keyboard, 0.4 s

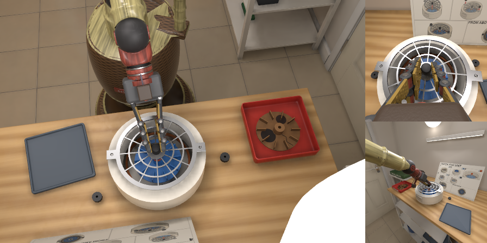R -74 883 405, 17 71 -68, -97 0 -23, 22. Camera 1025, 0 88 47, 100 0 0

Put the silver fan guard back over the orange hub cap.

> f9 x10
